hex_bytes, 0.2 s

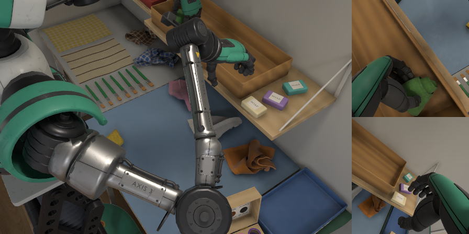R 131 551 634, 15 98 10, 81 -18 55, 60, tips 15 9 124, 21 84 125, 4 84 125, -13 85 121, -27 87 109. L 18 678 1079, -28 86 43, -48 -52 71, 39, tips 15 -18 125, 21 -73 125, 4 -73 126, -12 -73 122, -28 -75 109. Base. Camera 1092, 1 75 67, 100 -1 0

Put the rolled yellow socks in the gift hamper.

8008008008008008006078008008008008008008008008008008008008008008008007E87E48637FD80089C7FF7F48058027DF8008007DC8058007DC8008007DD800800800800
